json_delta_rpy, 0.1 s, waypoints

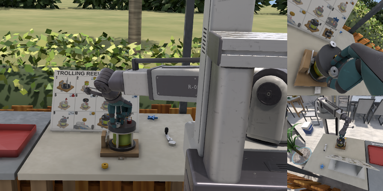R 447 448 139, -1 -1 -100, 93 -36 0, 32, tips 15 24 122, 23 70 123, 6 71 123, -9 31 76, -18 31 67. Base. Camera -757 324 621, 96 2 -29, 3 -100 3

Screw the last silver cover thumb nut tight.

{"arm": {"position": {"x": -1.2, "y": 0.2, "z": 0.0}, "rotation": {"roll": 0.1, "pitch": -0.2, "yaw": 27.4}, "grip": 0.35, "thumb": {"thumb_x": 0.3, "thumb_y": -0.4, "thumb_z": 0.0}, "index": {"index_x": 0.0, "index_y": -0.7, "index_z": 0.0}, "middle": {"middle_x": 0.0, "middle_y": 0.1, "middle_z": -0.1}, "ring": {"ring_x": 0.1, "ring_y": 0.4, "ring_z": 1.1}, "little": {"little_x": 0.0, "little_y": 1.0, "little_z": 3.0}}, "base": {"forward": 0.3, "left": 0.1, "turn_left": 0.0}}
